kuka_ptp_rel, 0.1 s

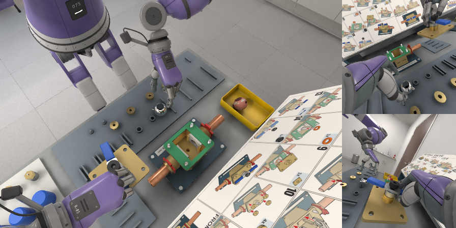R joints 112 50 -122 71 -3 58 82, 519 -184 143, -7 46 -89, 25 87 43, 0, tips 16 45 121, 24 52 124, 5 41 119, -11 43 56. L joints 105 41 -120 137 19 -69 119, 369 42 80, -2 -25 -97, -100 5 0, 38, tips 15 -11 125, 15 -85 126, 6 -43 74, -10 -41 67. Torso joints 472. Base. Camera 655 -160 605, -37 30 -88, 66 75 -2

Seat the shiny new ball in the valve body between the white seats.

R: PTP_REL {A1 -0.20, A2 -0.08, A3 0.01, A4 -0.14, A5 0.06, A6 0.03, A7 -0.09}
L: PTP_REL {A1 0.76, A2 2.46, A3 -0.94, A4 -1.88, A5 0.44, A6 7.90, A7 -2.71}
L: GRIP(34.2)
L: SET_thumb({thumb_x 0.0, thumb_y -4.6, thumb_z -0.5})
L: SET_index({index_x 0.0, index_y 3.1, index_z -0.6})
L: SET_middle({middle_x 0.0, middle_y 0.0, middle_z -0.9})
L: SET_ring({ring_x 0.0, ring_y 0.0, ring_z -1.0})
